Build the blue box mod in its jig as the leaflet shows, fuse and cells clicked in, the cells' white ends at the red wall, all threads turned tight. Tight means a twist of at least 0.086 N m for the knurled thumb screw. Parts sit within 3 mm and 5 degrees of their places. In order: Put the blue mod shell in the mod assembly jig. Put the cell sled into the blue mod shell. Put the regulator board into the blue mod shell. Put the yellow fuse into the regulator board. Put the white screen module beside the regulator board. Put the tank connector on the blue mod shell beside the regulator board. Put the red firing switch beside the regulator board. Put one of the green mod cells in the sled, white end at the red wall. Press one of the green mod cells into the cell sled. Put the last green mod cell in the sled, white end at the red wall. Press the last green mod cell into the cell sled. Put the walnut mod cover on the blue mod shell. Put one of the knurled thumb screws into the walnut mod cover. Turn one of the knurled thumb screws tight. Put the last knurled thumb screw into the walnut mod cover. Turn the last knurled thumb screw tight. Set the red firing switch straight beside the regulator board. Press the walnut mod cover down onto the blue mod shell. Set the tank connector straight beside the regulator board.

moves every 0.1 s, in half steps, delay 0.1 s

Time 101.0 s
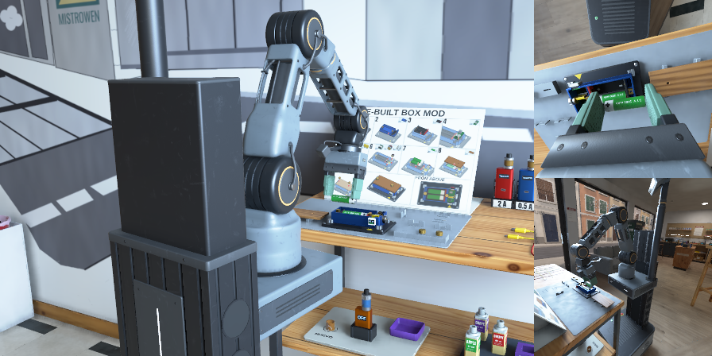C513 R544595589485596476415500553064e514495546

R511518480
R504516495500498500500
R500514500
R500510500
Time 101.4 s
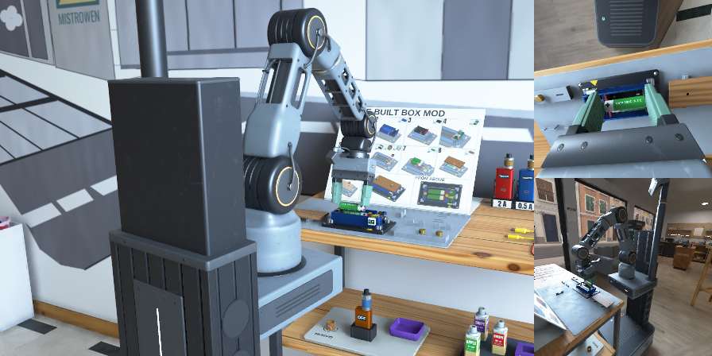C513 R547598584486596475413500550064e516495545

hold
R500502500
hold
R500500500
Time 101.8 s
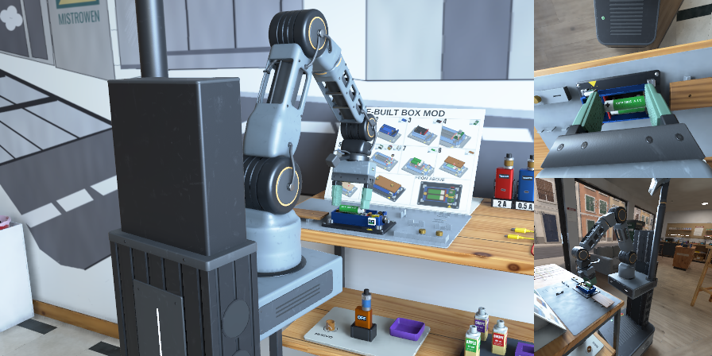C513 R547600584486596475413500550064e516496545

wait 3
R500500500
R500502500
R500506500
R500510500502502499500
R500510500
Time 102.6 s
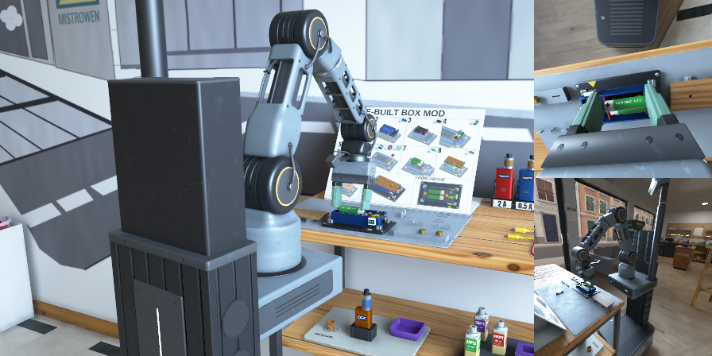C513 R547600584486596475413500550064e517496546

R500510500500500500500
R500510500
R500508500
R500506500500500500510
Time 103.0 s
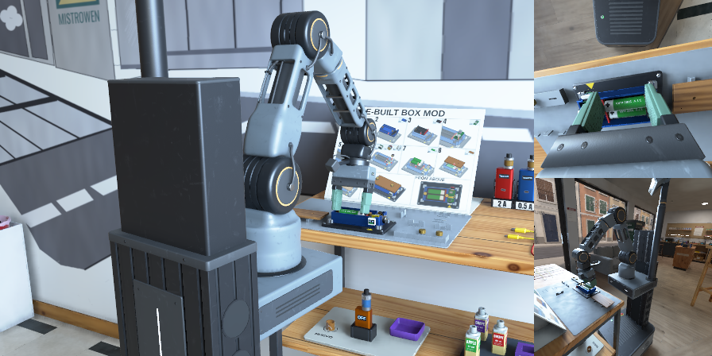C513 R547603584486596476414500550064e517496547

R500504500500500500505
hold
hold
hold
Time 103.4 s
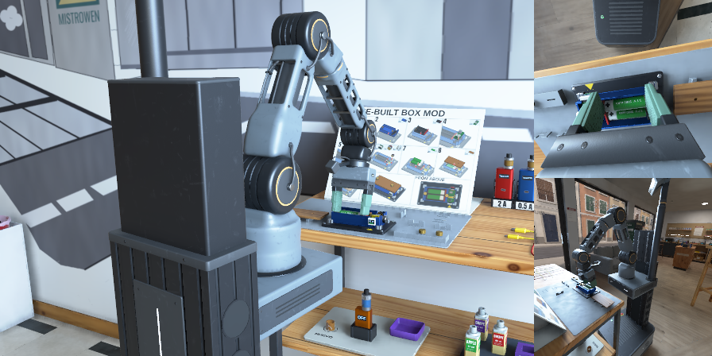C513 R547603584486596476414500550064e518497547

hold
hold
hold
hold
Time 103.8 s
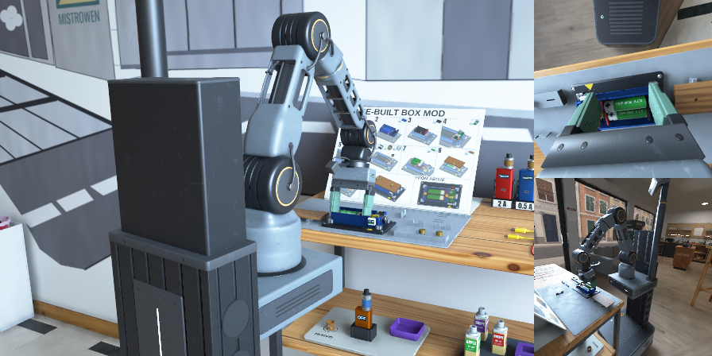C513 R547604584486596476414500550074e518497547

hold
hold
hold
R500494500
R500488500
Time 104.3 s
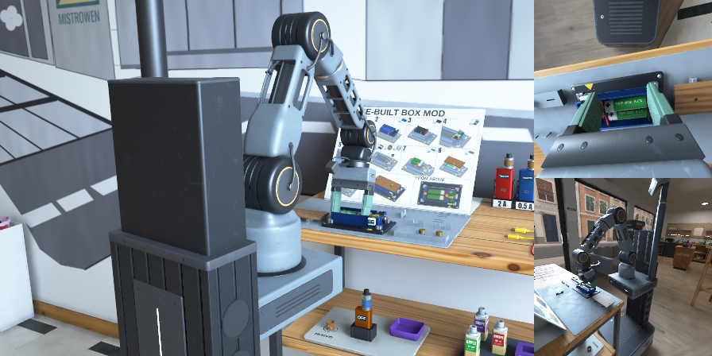C513 R547603584486596476414500550069e518497547

R500482500502500499500
R498478504503500498500
R490484517514500493500
R481496533526500485500
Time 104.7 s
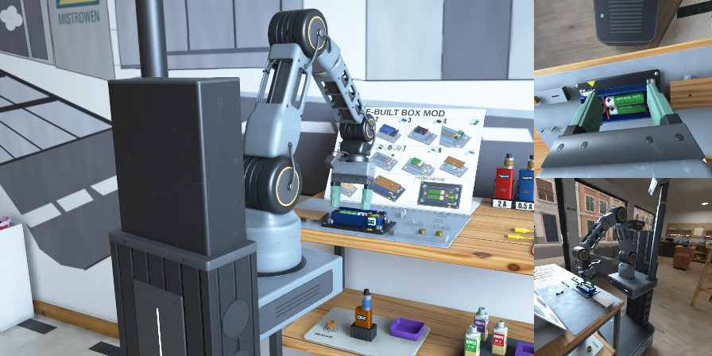C513 R547600585487597478414500551069e516495545

R475508542535500481500
R476514543535500481500
R484514530524500486500
R493510515513500494500
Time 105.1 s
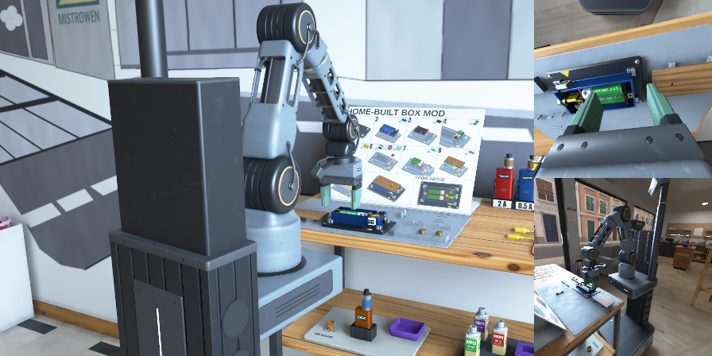C513 R542601593501600501414500550069e510493541

R499510503
R500510500
R500512500
R500514500
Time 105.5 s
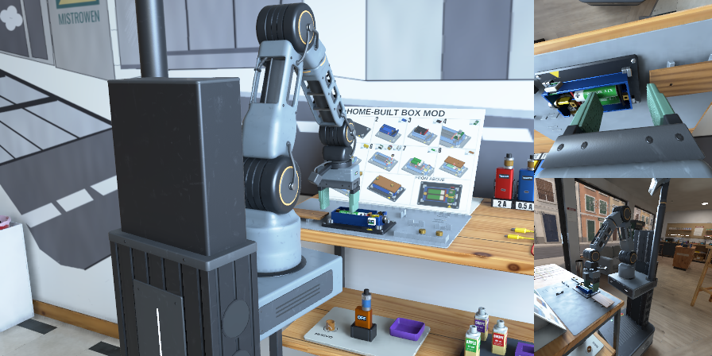C513 R542603594502600504414500551069e510493541

R500514500
R500512500
R500508500
hold
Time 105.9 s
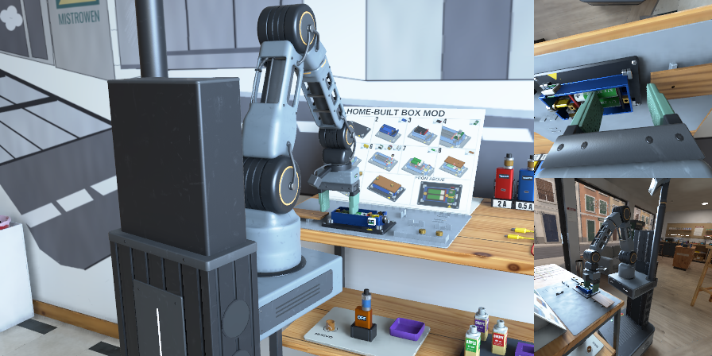C513 R542605594503600504414500551068e510493542

hold
R500500500
R498492501499496503500
R490468507499482503500
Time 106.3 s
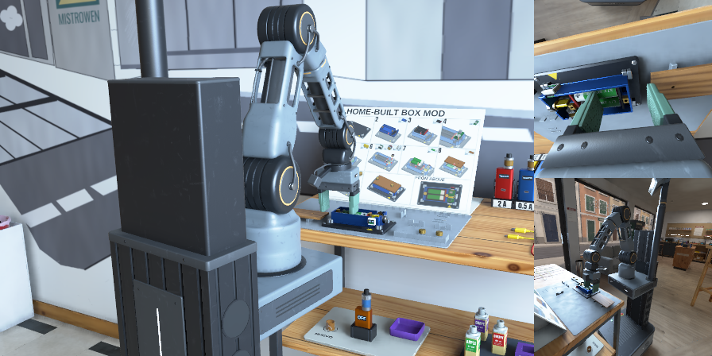C513 R542605594503600504414500550069e510493542

R482446513500464500507
R469440519500442500500
R461450525498424501500
R456468531496412501500
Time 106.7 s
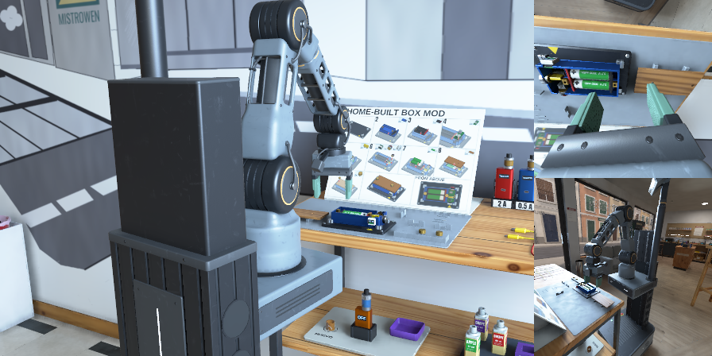C513 R537594597501600504402500520069e506491537

R454486532496408501500
R456496531497406499500
R454502529497408499500
R456508528499412498500
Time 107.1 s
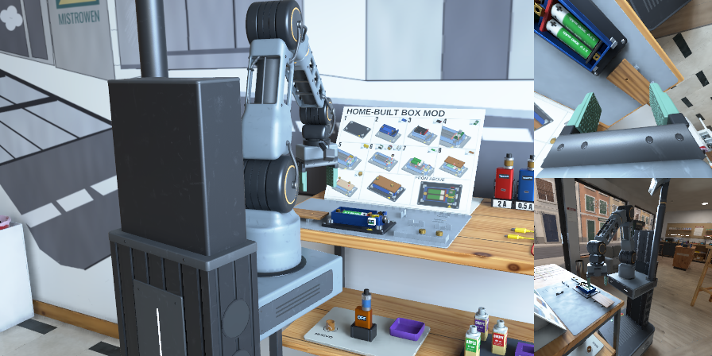C513 R527591603499600501412500453076e504491538

R462518526499422498500
R474536518499442498500
R484550511499466498500
R493552505500486500500
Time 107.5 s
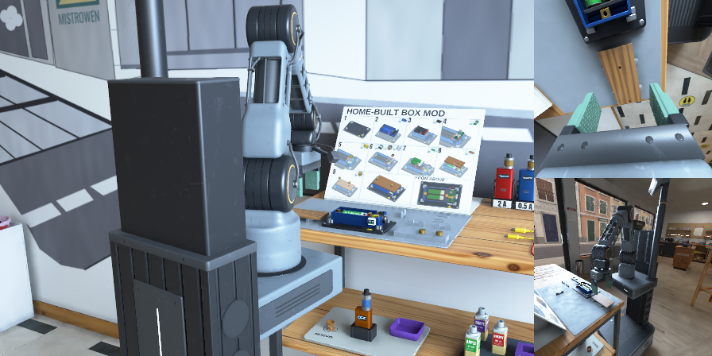C513 R520597608500600499446500416076e503493544

R498546501
R502532499500500500500
R500522500
R500512500
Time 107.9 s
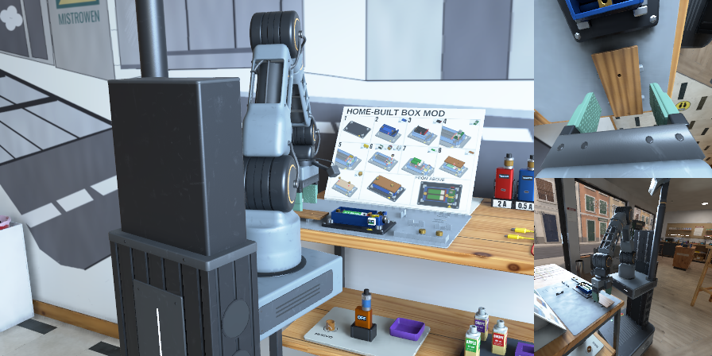C513 R520605609500600499449499414076e505495550

R500506500
hold
hold
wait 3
R500508500
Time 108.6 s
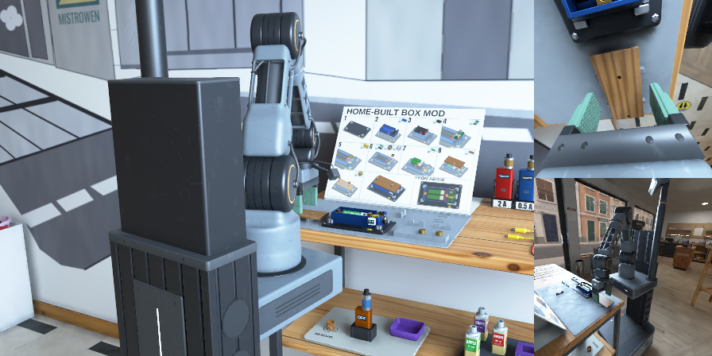C513 R519607609500600499449500414076e505496552

R500516500
R500518500
R500512500501500502500
R500506500
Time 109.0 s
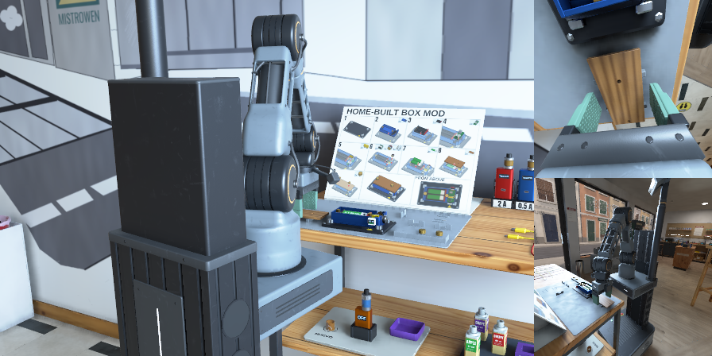C513 R519610609500600499449499414076e505497554

hold
hold
R500500500500500500476
hold
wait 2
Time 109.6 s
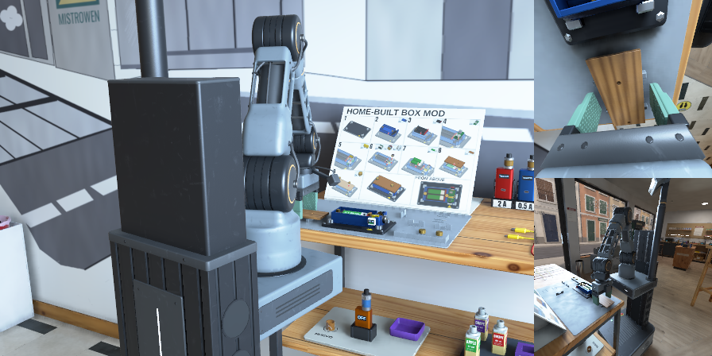C513 R519610609500600500449500414076e506497554

hold
hold
hold
hold
R500500500500500500493
R500500500500500500504
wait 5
R501494497
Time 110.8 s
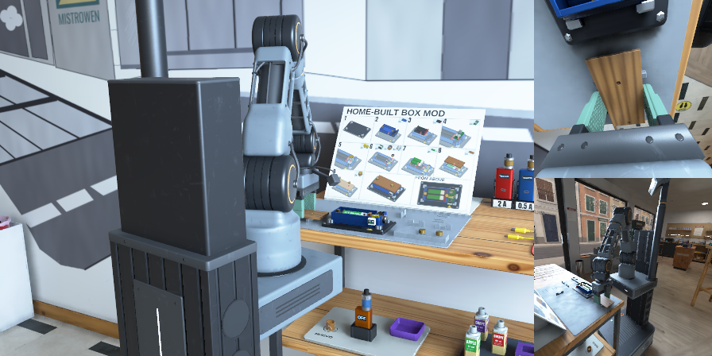C513 R519610609500600500449500414057e506497554

R502484499
R507464495
R518448490
R541450474
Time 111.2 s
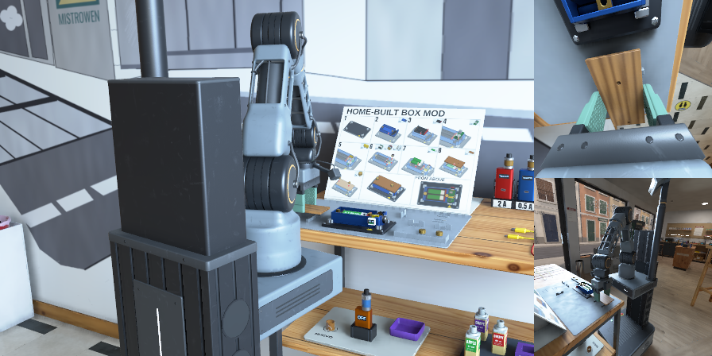C513 R520605608500600500449500414057e505496551

R566460459
R589478446
R600492438
R599500439
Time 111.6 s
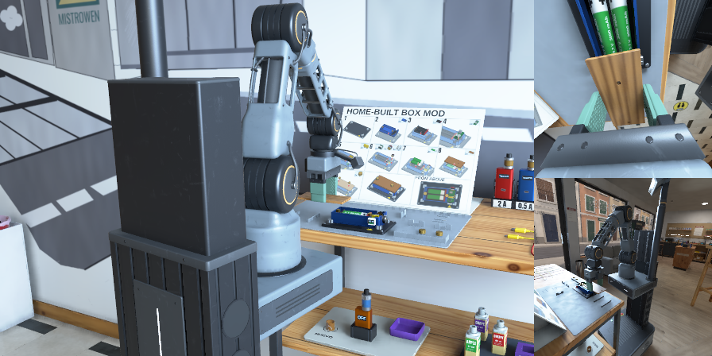C513 R536598599499600500449500414057e507492542

R588502444
R565506460
R541510474499498498500
R519512489
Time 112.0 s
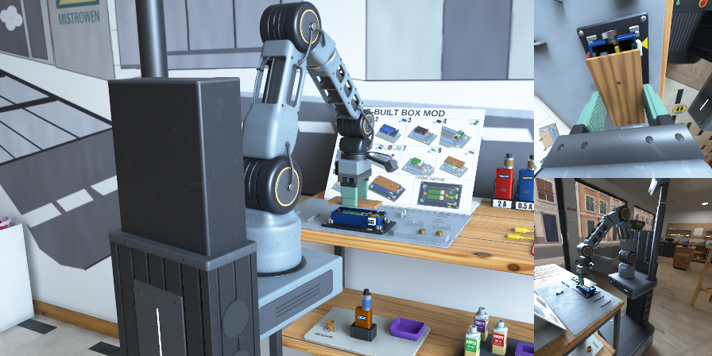C513 R552599588499600500449500414057e512492539

R505512497499500498500
R500508500
R500506500
hold
